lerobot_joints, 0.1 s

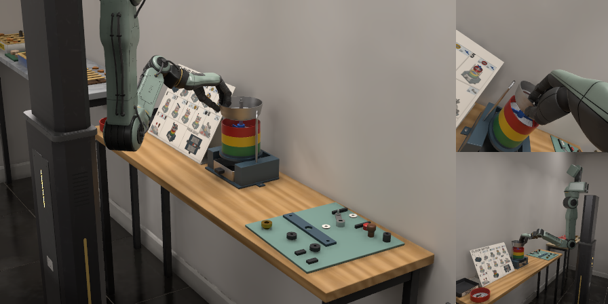R joints -46 -11 124 -52 -75 52, 495 181 248, 44 -11 -89, 87 -17 46, 0, tips 21 47 148, 27 68 150, 5 63 149, -16 66 145. Torso joints 766. Base. Camera -748 -1855 966, 50 79 -35, 85 -53 0
{"j1.pos": -45.9, "j2.pos": -10.6, "j3.pos": 124.4, "j4.pos": -52.2, "j5.pos": -74.9, "j6.pos": 52.5, "grip.pos": 0, "thumb_x.pos": 20.6, "thumb_y.pos": 47.5, "thumb_z.pos": 147.8, "index_x.pos": 27.3, "index_y.pos": 67.5, "index_z.pos": 149.7, "middle_x.pos": 4.7, "middle_y.pos": 63.0, "middle_z.pos": 148.9, "ring_x.pos": -15.7, "ring_y.pos": 66.3, "ring_z.pos": 145.1, "t1.pos": 765.9, "forward.pos": 0.0, "left.pos": 0.0, "turn_left.pos": 0.0}

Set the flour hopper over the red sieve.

{"j1.pos": -46.0, "j2.pos": -11.1, "j3.pos": 123.4, "j4.pos": -52.6, "j5.pos": -74.0, "j6.pos": 53.8, "grip.pos": 0, "thumb_x.pos": 20.9, "thumb_y.pos": 77.6, "thumb_z.pos": 133.8, "index_x.pos": 26.3, "index_y.pos": 47.7, "index_z.pos": 140.8, "middle_x.pos": 5.7, "middle_y.pos": 56.1, "middle_z.pos": 145.7, "ring_x.pos": -15.6, "ring_y.pos": 62.0, "ring_z.pos": 143.1, "t1.pos": 766.0, "forward.pos": 0.0, "left.pos": 0.0, "turn_left.pos": 0.0}
